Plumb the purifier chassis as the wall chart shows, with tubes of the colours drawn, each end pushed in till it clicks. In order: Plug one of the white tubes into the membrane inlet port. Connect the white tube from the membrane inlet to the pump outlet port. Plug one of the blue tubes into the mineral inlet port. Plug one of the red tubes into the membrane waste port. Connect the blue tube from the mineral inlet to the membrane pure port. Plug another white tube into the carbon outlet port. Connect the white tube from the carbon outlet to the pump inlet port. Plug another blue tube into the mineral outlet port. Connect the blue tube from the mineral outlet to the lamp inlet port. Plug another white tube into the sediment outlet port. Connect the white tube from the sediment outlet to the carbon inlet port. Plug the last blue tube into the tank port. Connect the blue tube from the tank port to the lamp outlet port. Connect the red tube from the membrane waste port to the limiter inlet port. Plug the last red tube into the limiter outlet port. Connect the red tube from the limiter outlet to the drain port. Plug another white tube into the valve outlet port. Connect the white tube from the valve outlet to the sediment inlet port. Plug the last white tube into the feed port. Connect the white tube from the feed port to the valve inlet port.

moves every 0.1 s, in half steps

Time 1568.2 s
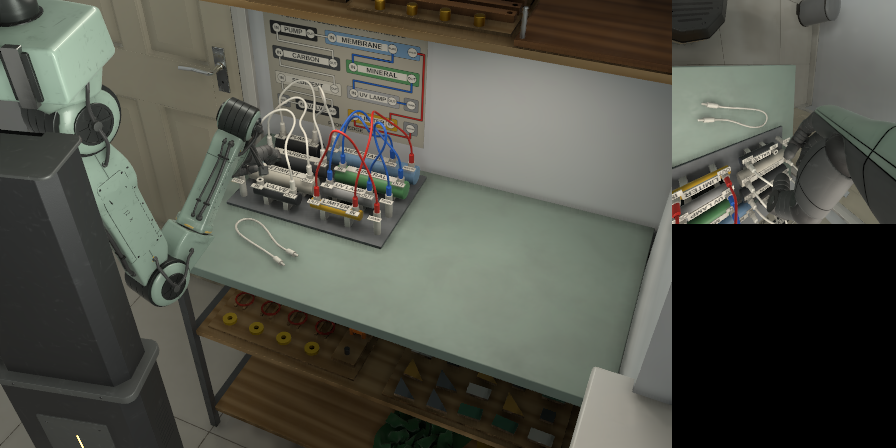C540 R449743593552560561417552519012t522534629i524578630m508553589r487548579e400746509

R500462500e497458497
R500468500e496460494
R500474500e494466494
R500482500e497478497
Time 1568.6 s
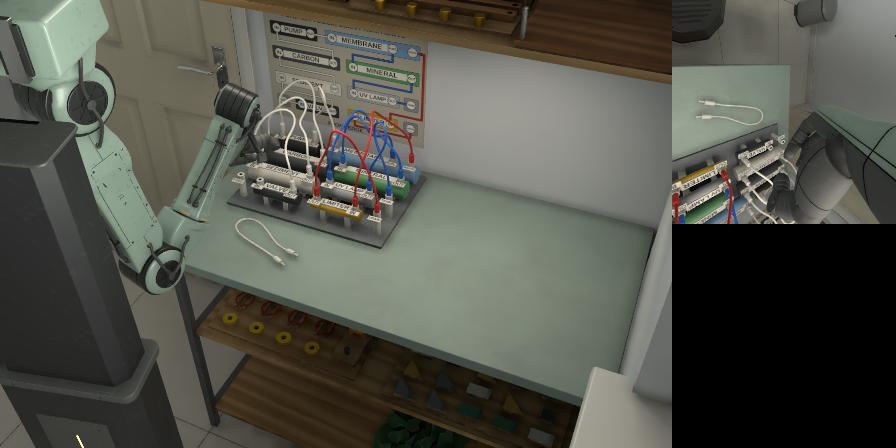C540 R449736593552561560417552519012t522534629i524578630m508553589r487548579e399737508

hold
hold
R500498500
hold
hold
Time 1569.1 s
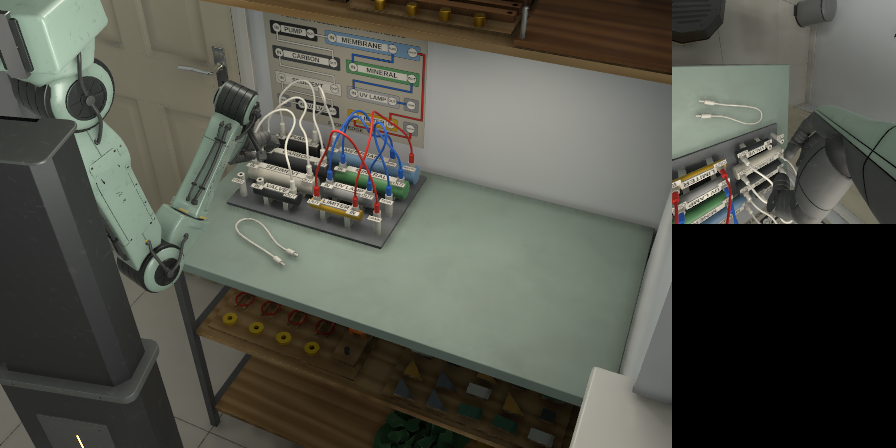C540 R449735593552560561417552519012t522534629i524578630m508553589r487548579e399736508

R500516500
R500536500
R500552500
R500564500
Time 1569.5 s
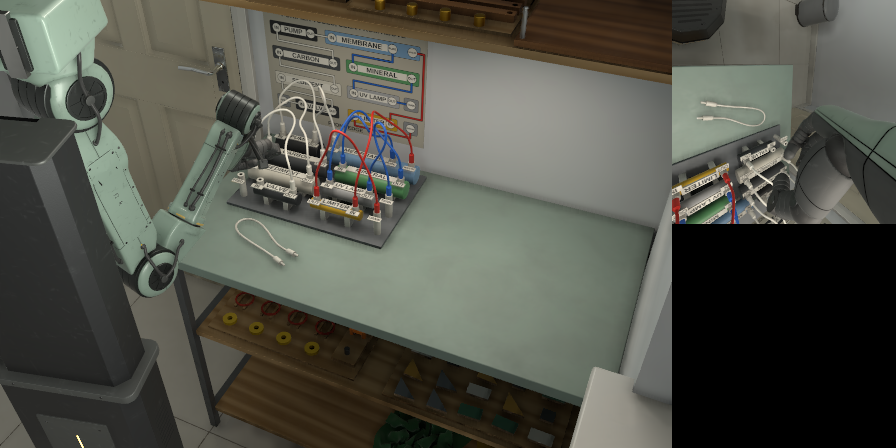C540 R449742594552561560417552519012t522534629i524578630m508553589r487548579e396737505

R500580500495500502500
R502590501490500503500
R501596503487496506500
R501598503482494509500
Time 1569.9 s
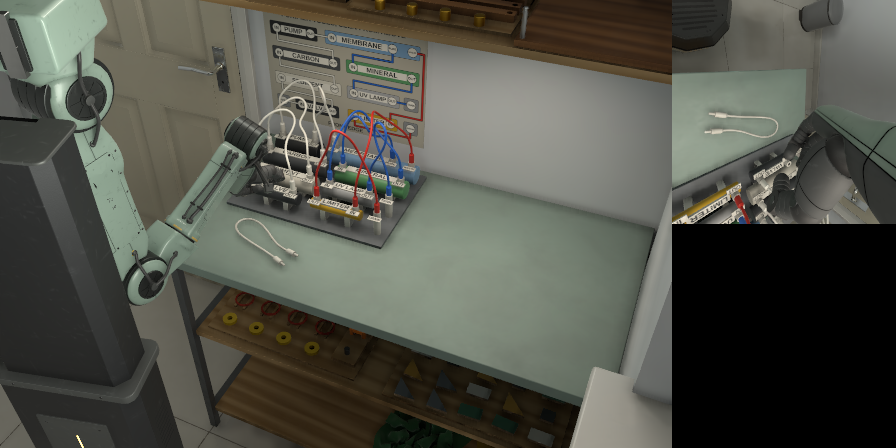C540 R449761594549566557415551515012t522534629i524578630m508553589r487548579e393737501

R503594503477490511500
R501586503474486514500
R502572501473484516500
R501562498473482518500
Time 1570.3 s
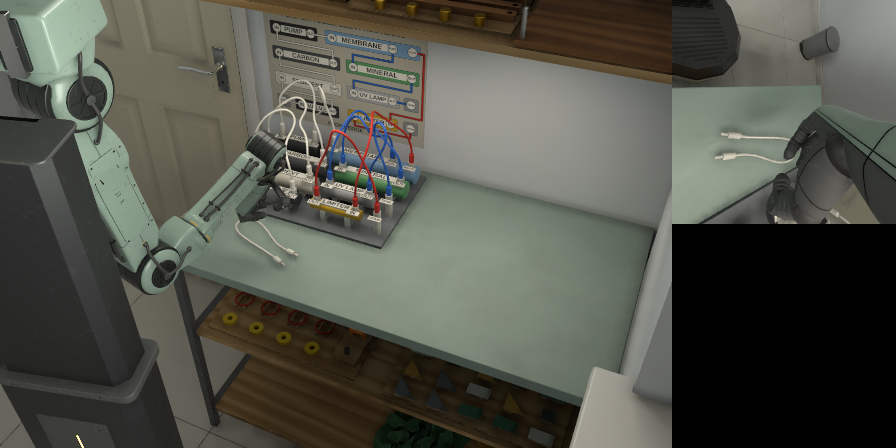C540 R449781594537580548410543498012t522534629i524578630m508553589r487548579e399736508

R500550500473482518500
R500542500475482519500
R498536499475480517500
R498534499475480517500
